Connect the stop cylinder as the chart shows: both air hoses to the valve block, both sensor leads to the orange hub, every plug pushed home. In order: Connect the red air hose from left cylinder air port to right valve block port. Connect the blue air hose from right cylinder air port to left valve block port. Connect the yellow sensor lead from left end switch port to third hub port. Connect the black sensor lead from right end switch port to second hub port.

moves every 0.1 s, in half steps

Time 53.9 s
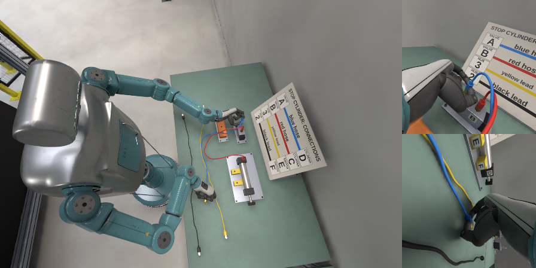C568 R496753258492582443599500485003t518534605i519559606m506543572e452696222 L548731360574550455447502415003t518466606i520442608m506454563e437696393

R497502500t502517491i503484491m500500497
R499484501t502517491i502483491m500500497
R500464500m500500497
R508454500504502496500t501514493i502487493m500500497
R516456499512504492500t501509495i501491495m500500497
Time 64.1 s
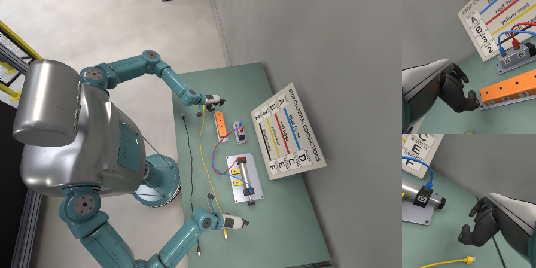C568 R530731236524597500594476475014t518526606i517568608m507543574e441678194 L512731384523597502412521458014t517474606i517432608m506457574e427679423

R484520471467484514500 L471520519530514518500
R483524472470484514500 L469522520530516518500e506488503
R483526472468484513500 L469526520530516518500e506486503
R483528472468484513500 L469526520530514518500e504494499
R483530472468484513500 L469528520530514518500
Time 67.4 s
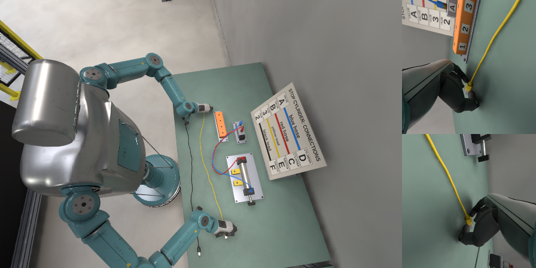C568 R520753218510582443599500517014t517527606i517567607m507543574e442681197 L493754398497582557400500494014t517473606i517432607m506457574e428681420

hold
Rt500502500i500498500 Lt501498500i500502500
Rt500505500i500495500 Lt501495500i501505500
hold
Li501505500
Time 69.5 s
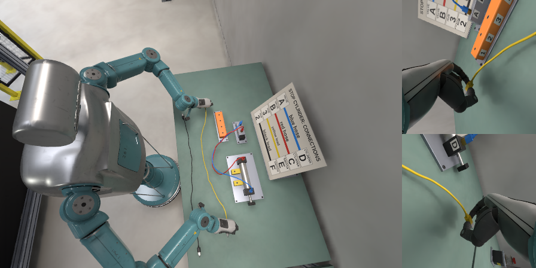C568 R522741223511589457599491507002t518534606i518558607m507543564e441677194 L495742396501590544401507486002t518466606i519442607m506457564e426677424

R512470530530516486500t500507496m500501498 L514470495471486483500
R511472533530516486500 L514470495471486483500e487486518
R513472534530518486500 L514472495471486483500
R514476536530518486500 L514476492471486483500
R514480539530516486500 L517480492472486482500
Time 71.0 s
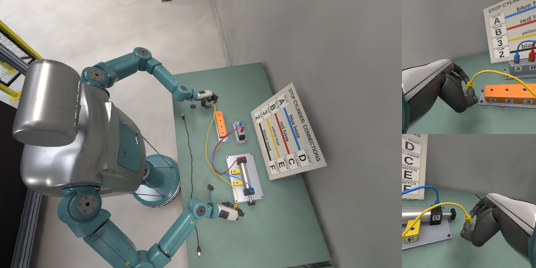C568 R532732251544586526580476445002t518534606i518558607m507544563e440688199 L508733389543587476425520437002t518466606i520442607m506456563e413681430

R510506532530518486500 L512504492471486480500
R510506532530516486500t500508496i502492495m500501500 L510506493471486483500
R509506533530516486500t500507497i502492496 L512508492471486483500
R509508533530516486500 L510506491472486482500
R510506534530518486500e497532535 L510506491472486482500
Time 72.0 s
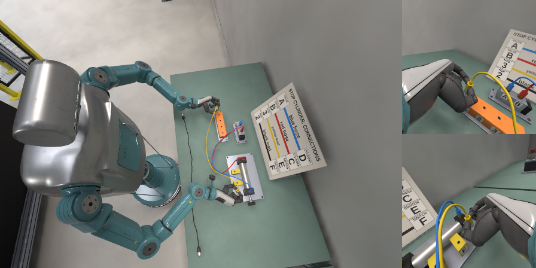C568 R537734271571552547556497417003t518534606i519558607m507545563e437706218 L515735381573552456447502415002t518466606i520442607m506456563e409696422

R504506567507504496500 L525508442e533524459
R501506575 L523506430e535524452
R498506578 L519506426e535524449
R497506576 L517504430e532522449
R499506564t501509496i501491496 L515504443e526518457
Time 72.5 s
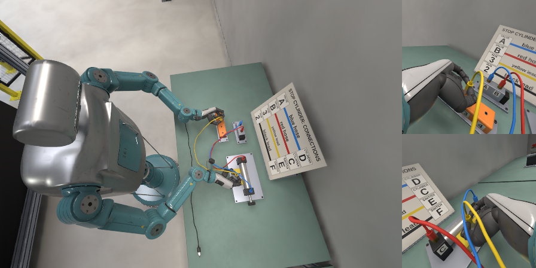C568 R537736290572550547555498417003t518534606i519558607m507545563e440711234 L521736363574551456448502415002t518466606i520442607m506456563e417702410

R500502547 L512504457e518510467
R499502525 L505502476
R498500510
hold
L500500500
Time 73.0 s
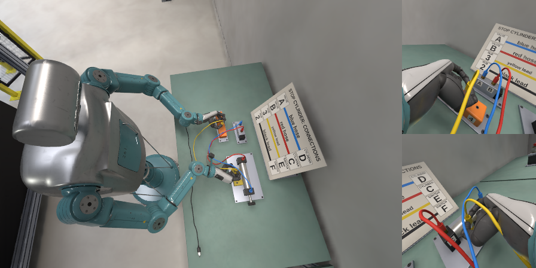C568 R537736295572550547555498417003t518534606i520558608m507545563e441711239 L522737359574551456448502415002t518466606i520442607m506456563e420703406

hold
hold
R499508501497500508500 L499506501498500504500
R497514500497500514500 L499512501495500507500
R499514501497500511500 L499516501
R500514500 L500516500
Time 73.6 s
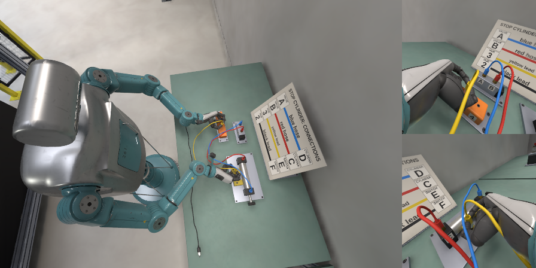C568 R536738295569556546555501417003t518534606i520558608m507545563e441711240 L522739359572552455448499415002t518466606i520442607m506456563e420704406

R499514501 L499514499
R497514503t501510495i501490495 L497514497
R499512501t501512494i501488494 Lt501491496i501510495
R499510501t501514493i501487493 Lt501489495i501511494
Rt501516491i502485491 Lt501487494i501513493
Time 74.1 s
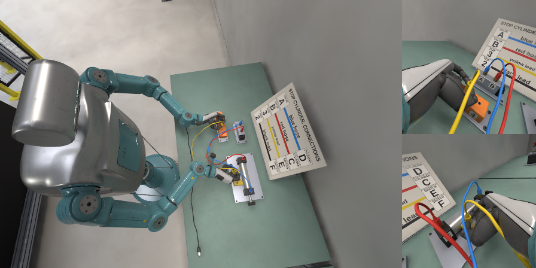C568 R536740295569556546555500417002t519534606i519558608m507545563e441711240 L522740359573551455447499415002t519466606i520442607m506456563e419704405

Rt501518490i503483489 Lt502486492i502515491
Rt501519489i501482488 Lt502484491i502516490
Li501517489
Lm500499499
R496508501 Lt501484491
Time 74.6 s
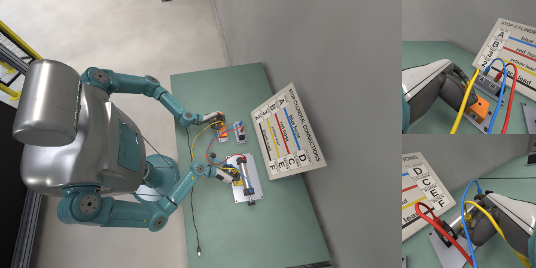C568 R537740295569556546555500417002t518535606i519558608m507545563e441711240 L522740359573552455448499415002t519465605i519442607m506455563e419704405

hold
hold
R496512501 L497510497
R494518503 L494516497
R493522504e499502501 L493522495
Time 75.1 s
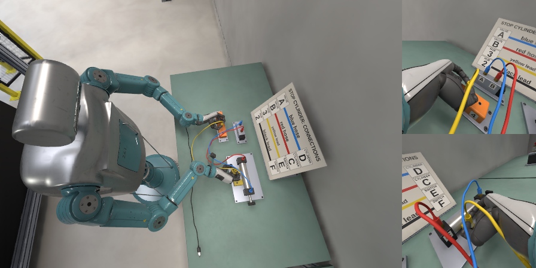C568 R537740295569556546555500417002t518535606i519558608m507545563e441711241 L522741359573551455448499415002t519465605i519442607m506455562e419705405

R493526504e499502501 L492526494
R493528504 L492526494
R493524504
R494512503 L496512496500500503500e493510493
R497502503 L497502497e492510494
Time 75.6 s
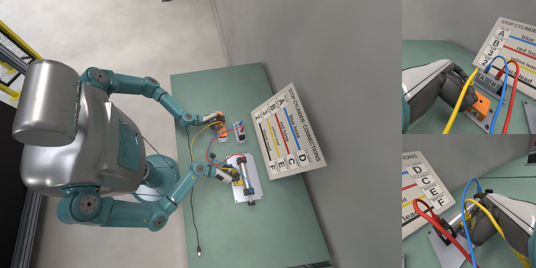C568 R536742295569556546555500417001t519536605i519559608m507545563e442711240 L522742359573552455448500415002t520465605i520441607m506455562e419706404

R499498501 L499498499e494506497
L499498499
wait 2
Lt501488494i502513492
Rt500511494i502488492m500499503 Lt500496498i500504498
Rt499500500i500500497m500499506 Lt500501500i501500500
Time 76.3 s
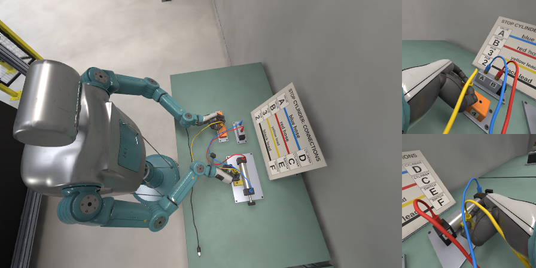C568 R536742295569557546555500417001t518535606i518559608m507545564e442711240 L522742359573552455448499415003t519465605i518441608m506455562e418706403

Rt499492501i499508499m500498509 Lt501502500i501499500
Rt499491502i499509500m500499508 Lt501502500i501498500
Rt499490502i499508500 Lt500503500
Rt500495500i500503500m499500503 Lt499506501i499493499m500501502
Rt500499499 Lt499507501i499492499m500502507
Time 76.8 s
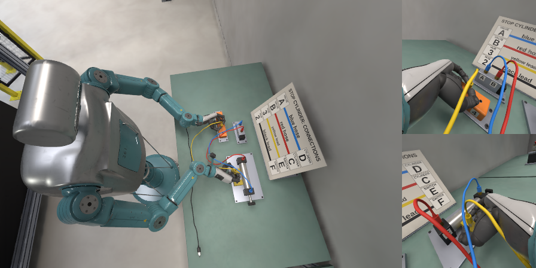C568 R536742295569557546555501417016t517525607i517569607m506543574e442711240 L521742358572552455448499415010t519471606i519436608m506455563e418706403

Ri500499500 Lt498504501i498494500m500502508
Li499498500m500501507
R497498497 L497498503t499500500i499501500m500500505
R484486488 L483488511m500499504
R470476479 L469478520
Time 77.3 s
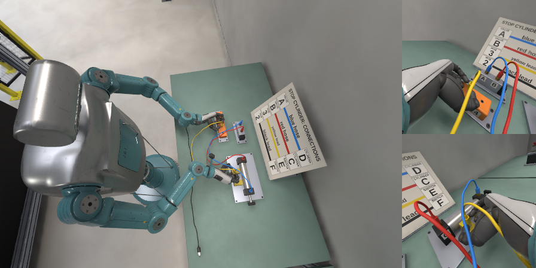C568 R534740294569557546555501417014t517526606i517568607m506543574e441711239 L519740360572552455448499415014t517474606i517432607m506456573e417706405

R462470470499500501500 L459472527501500501500
R460472463493496504500 L458472525506502503500
R467478452483490508500e490484436 L461478520514508509500
R471484445474484510500e497474429 L467482514524512514500
R474486440471482513500e499468428 L468486513528514518500
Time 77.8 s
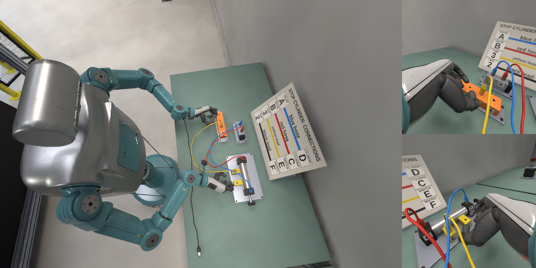C568 R525734281561567542562492422014t517526606i517568607m506543574e437709224 L508735365565563458443505418014t517474606i517433607m506456574e411701415

R473488438470482514500e499466431 L467488511529514520500
R473486438468482516500e497462432 L466488513529514520500
R474488437468482516500e496458436 L466488513529514520500
R476488438470482514500e493454439 L466488513529514520500
R474490440470482514500 L464490511530514518500
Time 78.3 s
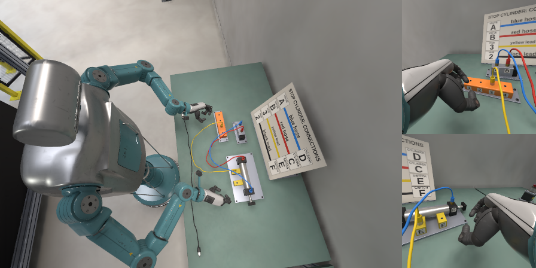C568 R517731264546584530576481437014t517526606i517568607m506543574e436699206 L498732369548583470431514429014t517474606i517433607m506456574e412694422

R473492438470482514500 L464496511529514520500
R473496438470482514500 L464498511529514520500
R474498440470482514500 L464500511529514520500
R473502441468482516500 L464504511529514520500e509482510
R471506439468482516500 L467506511529514520500e511482506
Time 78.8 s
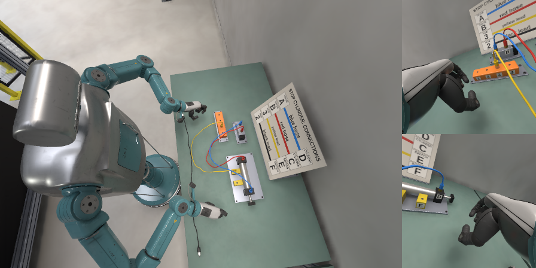C568 R509731247530595510587476458014t517526606i517568607m506543574e432687193 L488733373529595489420518443014t517474606i517433607m506456574e414689425

R473508438470482514500 L468508510529514520500e510488502
R473512438470482514500 L467510509529514520500e510492499
R471516439470482514500 L466514507529514520500
R473520441470482514500 L467514509530514518500
R473522441470482514500 L466518510530514518500
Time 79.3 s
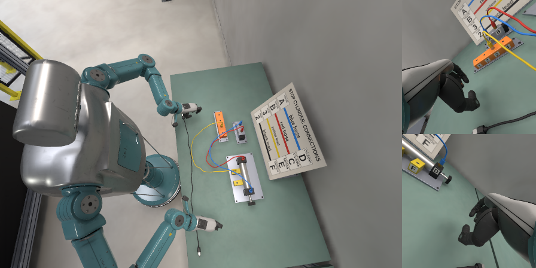C568 R501735230519597486596479480014t517526606i517568607m506543574e427676185 L478736376512598513410517460014t517474606i517433607m506456574e416687425

R471522439470482514500 L466520510529514520500
R471522439468482516500 L466520510529512520500
R471524439468482516500 L466522510529512520500
R471524439470482514500 L466524510529514520500
R471522439470482514500 L463524510529514520500
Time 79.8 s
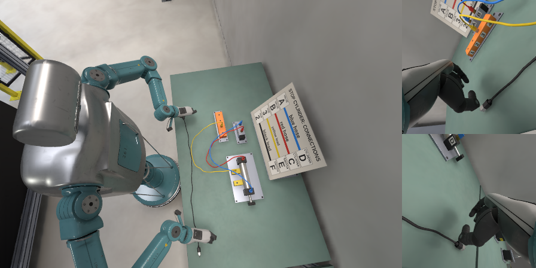C568 R494741213511592461599489501014t517526606i517568607m506543574e422668180 L468742380498592538404509475014t517474606i517433607m506456574e418688423

R473522441470484514500 L464522508528514518500e512504489
R475520447473484512500 L469520507525512515500
R478518455477486510500 L474518507521510514500
R483512467483490508500 L481514506515506511500
R489510480490494504500 L487508504510504507500
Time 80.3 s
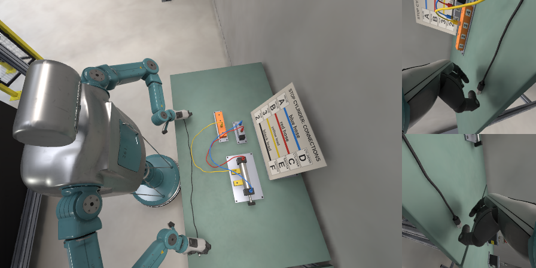C568 R488745200509582444599500515014t517526606i517568607m506543574e419664178 L461746382492583555401501485014t517474606i517433607m506456574e420690421

R495504491496498501500 L494504503506502503500
R497502497499500501500
R500500500
hold
R501502501
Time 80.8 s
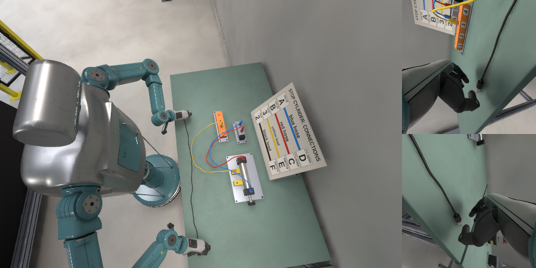C568 R488746200508582443599500515014t517526606i517568607m506543574e419664178 L461746383492582557401500485014t517474606i517433607m506456574e420690420

R501512501 L500506497500494500500
R501520501 L500514497500488500500
R501522501 L500518497500484500500
R501520501 L501516499500484500500
R501518501 L500518500
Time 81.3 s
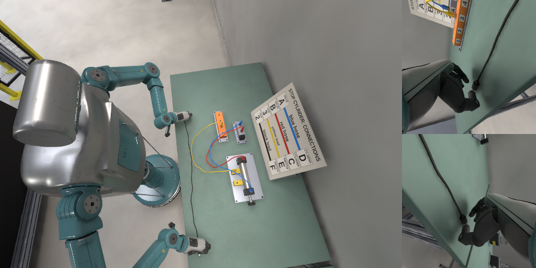C568 R488751200508582443599500515014t517526606i517568607m506543574e419667179 L461750382485582555403500474014t517474606i517433607m506456574e421693417

R500516500 L500520500
R500516500 L500522500
R500514500 L500520500
R500510500 L500512500
hold
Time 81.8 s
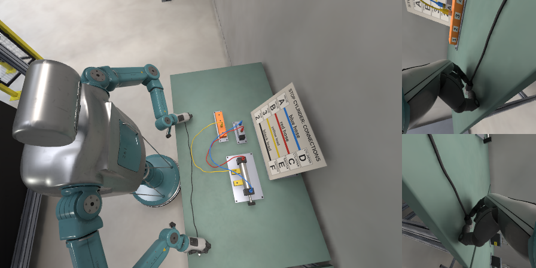C568 R488753200509582443599500515014t517526606i517568607m506543574e420670180 L460754382485582555403500474014t517473606i517433607m506456574e420695416

hold
Rt500503501i500497501 Lt500497501i500503501
Rt501504501i501496501 Lt501496501i501504501
Rt501504500
Rt501503500i501495500 Lt501497500i501505500
Ri500495500 Li500505500
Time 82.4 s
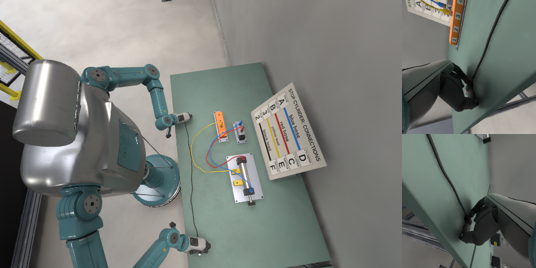C568 R488753200509582443599500515009t517530606i518564608m506543574e420670180 L461753382486582555403501474009t517470607i518436608m506456574e420695416

Rt500502500i500495500 Lt500498500i500505500
Rt500502500i500495500 Lt500498500i500504500
Rt500503500 Lt500497500i500502500
Rt500498500i500500501 Lt501498499i501503499
Rt501506497i501494497m500501498 Lt502491495i502510495m500500497
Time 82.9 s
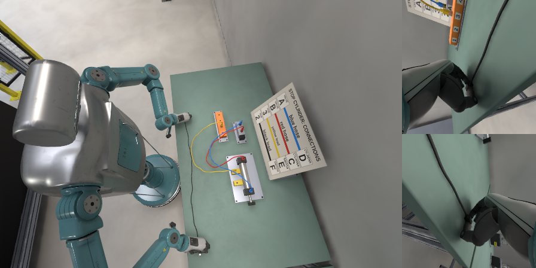C568 R488753200509582443599500515005t517532607i518560608m506543574e420670180 L461754382486582555403501474005t517467606i518440607m506456574e420695416

Rt502513493i503487493m501500497 Lt503484491i503516491
Rt503518490i504483489m501500497 Lt502483491i503516491m500500497
R497500500i503484491m500500497 L499500499t502482491i503517491m500500497
R497484503t502517491i502483490m500500497 L499486499m500500497
R501464501501502499500m500500497 L500468500i503517490m500500497e510484507
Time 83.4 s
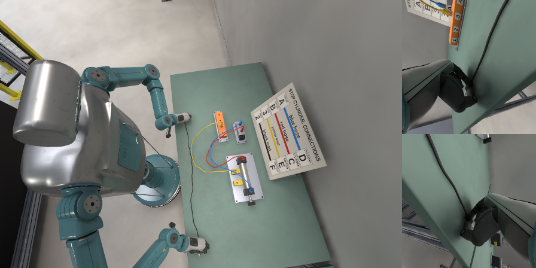C568 R488752200508582443599500515001t519535605i518558607m506543570e419669180 L460753382485582555403500474002t517466606i518442607m507456569e420695416

R508456506506504497500t501513493i503487493m500500497 L507460502496498498500t502484491i503515491m500500497
R515460513512508495500t500508496i501490496m500500497 L513464502493496495500t502488493i503512494m500500497
R526464522520512489500t500506497i502493497m500500497 L520468504488494490500t501492495i501508496m500500497
R531468528526514487500m500500497 L524470502481492485500t501493496m500500497
R533468532530516486500m500500497 L528470504477490483500m500500497
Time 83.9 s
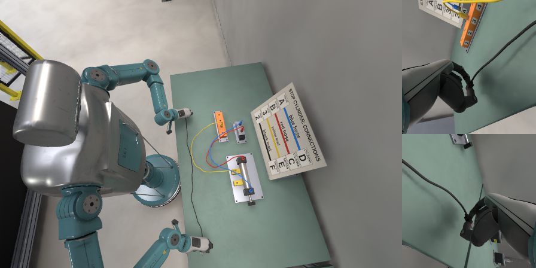C568 R493742205510588454599492506002t518534606i519558607m506543565e420665179 L465743382489588547405504470003t518466606i520442607m507456565e420690420

R534468534530516486500 L531470504475490482500t501492496m500499498
R535470533530516486500t500509496i500491496m500501499 L534472504475490482500
R538472533530516486500 L537474504475488482500
R537476534530516486500 L538476503474488481500
R538480536532516484500e515510508 L539478504475490479500
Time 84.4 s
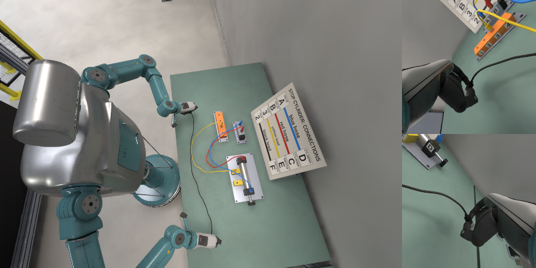C568 R503735215517596479597480487002t518534606i518558608m506544563e422666180 L474737382501597525410512459003t518466606i518442607m507455563e417687425

R537484534532516484500 L539482504475490479500
R535488533530516486500t501510495i502490495m500501499 L539484504475490482500
R531492531530516486500t501509496i502491496 L535490503475490482500e488490514
R530496530530516486500t501510495i502490495 L530494503477490481500
R531498531530516486500t500509496i501491496 L527496505475490479500
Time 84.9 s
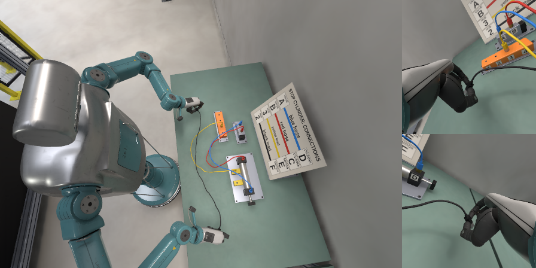C568 R512732224528596503591475466003t518534606i519558608m506545562e425671182 L484733382517598504417517447003t518466606i518442607m507455563e413685428

R533500532529516484500 L527498505474490481500
R533502532530516483500 L528500504474490481500
R533504532530518486500t501510495i502490495 L527500503475490482500
R533504532530518486500t501509495i502491495 L530500503475490482500
R533504532530516486500 L530502503474490481500
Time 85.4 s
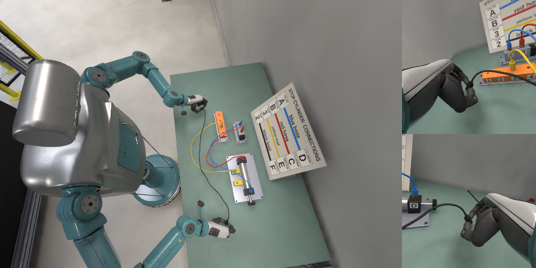C568 R521732234542587524580476446003t518534606i518558608m506545562e428680188 L493733383534593484425516436003t518466606i518442607m507455563e409686429

R533506532530516486500t501511495i502490494 L531504504475490479500
R533508535530516486500t501509496i502491495e513542532 L531506504477490481500t500491495
R533506535530516483500e513542534 L532506503475490482500t500492495
R534506534530516483500 L534506501474490481500
R534506534530518486500 L531506501474488481500
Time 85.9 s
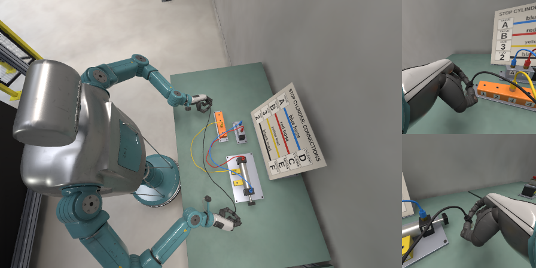C568 R531733244558571539568484429003t518534606i520558608m506545562e431692196 L502733383552579468434513426003t518466606i518442607m507455563e406690428

R531508537530518486500 L531506501475488479500e498518489
R528508537530516486500 L531506501477490481500
R525508539527516486500 L531506498475490482500
R521506549520512489500 L528506495474490481500
R516506559513508493500t501510495e518528554 L527506491477490481500
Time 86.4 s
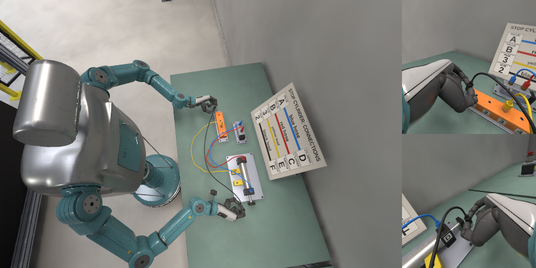C568 R538734255571553546556496417003t518534606i520558608m506545562e433704210 L511734382568560458444506418003t518466606i518442607m507455563e406696423

R511504568t501509496e521522552 L528508483482492487500t500491495
R504506575e519522556 L531508472489494491500t499492496
R498508578500500500500e516520556 L530508456
R498504575 L525506447
R499504561 L518506451499500499500
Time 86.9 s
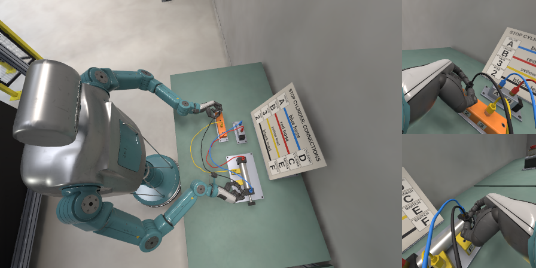C568 R540736274573551546555498416003t518534606i520558608m506545562e437709224 L519736373574551456448502415003t518466606i518442607m507455563e411703413

R498504545 L513504464
R499502523 L506502483
hold
L500500500
hold
R499502499501500501500 L499502499
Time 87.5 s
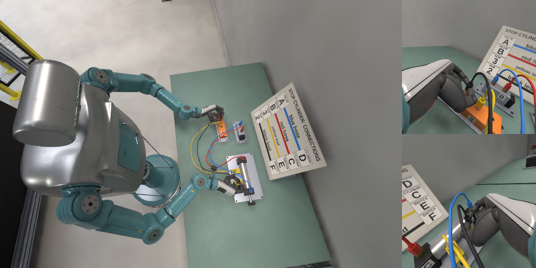C568 R539736280573551546555498416003t518534606i520558608m506545562e438710229 L520737369574550456448502415003t517466606i518442607m507455563e413705409

R497508500507500507500 L499506499500500503500
R496512498509500510500 L497512500
R496514498505500509500 L499514501
R499514499 L500514500
R499514501 L499514499
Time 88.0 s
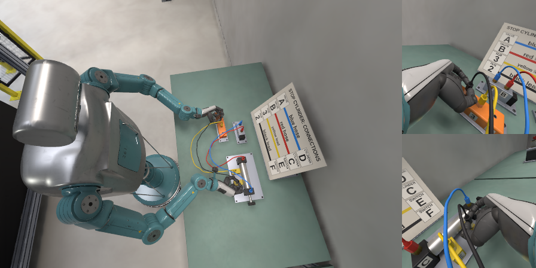C568 R539739280570553549555505416003t518534606i520558608m506545562e438710229 L520739369574551456448501415003t517466606i518442607m507455563e413706409

R499514501 L497514497
R499512501t502510495 L499512499t501490494i502509495e503500500
Rt502512494i501489493 Lt501488493i502511494
Rt502514493i501487492 Lt501487493i503513493
Rt502516491i501485491 Lt501485492i503515492
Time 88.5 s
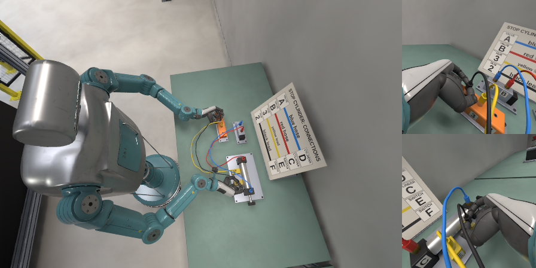C568 R538740280570553549555504416002t519534606i521558607m506545562e438711229 L520740369574551456448502415003t518466605i518442607m507455563e413706409

Rt502518490i501483490 Lt501483490i503517490
Rt502519489i503482489 Li504517489
L497508500t501482490i503518489
hold
Ri504482488
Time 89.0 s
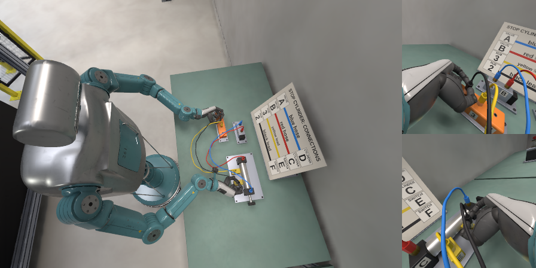C568 R539740280570553548555504416002t519534606i519558608m506545562e438711229 L520740368574551456448502415002t518465605i519442608m507455563e413706409

R494510505 L497510500
R493516507 L497516500
R491522508 L496522501
R491526511 L494526500
R490528512 L494528500
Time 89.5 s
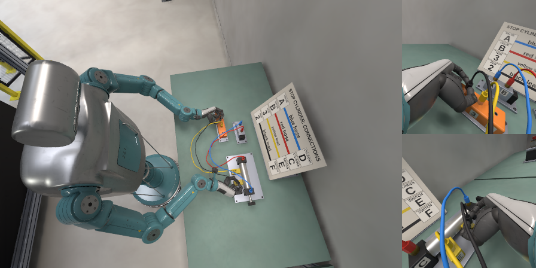C568 R539740280571552548554503416002t519535606i518558607m506545562e438711230 L520742368574550456448502415002t518465605i519442608m507455563e413706408

Re497502503
R490524509 L497516500
R494514508 L497510500t501483491i503519488
R495508507 L499506501
R497504506 L500502500
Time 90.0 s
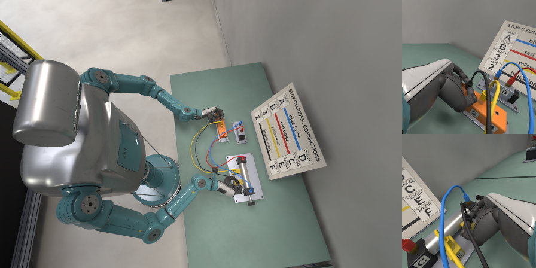C568 R539741280570553548555504416002t519535606i518559607m506545562e438711230 L520742368574551456448502415002t518465605i519442608m507455563e413707408

R497502506 L500500500
hold
hold
Rt501510495i502490495 Lt501491496i502511494
Rt501500500i500499500 Lt501500500i500501500
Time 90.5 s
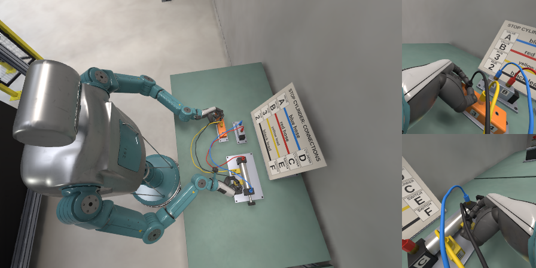C568 R539741280570553548555504416002t519535606i518559607m506545562e438711230 L520742368574551456448501415002t518465605i519442608m507455563e413706408

R497502506t500499500i500501500 Lt500501500i500499500
Rt500498500i500501500 Lt500502500i500498500
Rt500498500i500502500 Lt500503501i500498500
Rt500497501i500502500 Lt500503501i500498499
Rt499493500i499507500m500499504 Lt499508501i499492499m500501504
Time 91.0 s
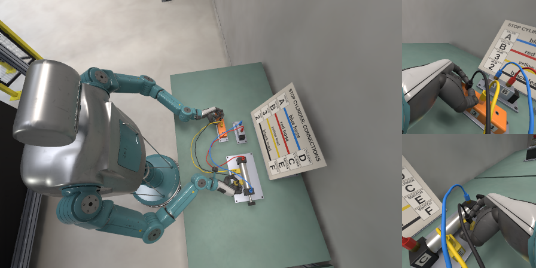C568 R538741281569553549555505417008t519531607i518562608m506545562e438711230 L520742368574551456448501415008t518469606i518438608m507455563e413707408

Rt499495500i499508500m500498507 Lt499506501i499493499m500501506
Ri499505500m500499508 Lt499504500i499496500
Rt499499500m500499507 Lm500500506
R492494494i500499500m500500505 L491494505m500500506
R478484485 L475484515
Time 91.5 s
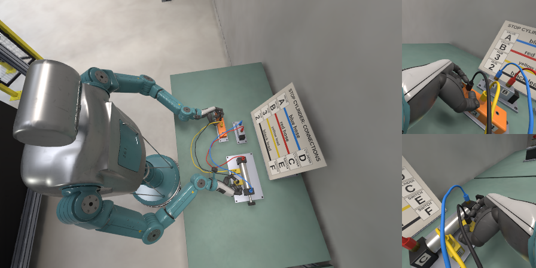C568 R537741280569553549555505416014t517526607i517568608m506543573e438711229 L519741369574551455448501415015t517474606i517433608m507456572e412706408

R466472475 L464474523
R459466470m500500501 L458466528e470478547
R459456462 L453458532m500500501e468470554
R459446453e479478435 L449446536e461464558
R460438450e479470433 L449438539e460458556
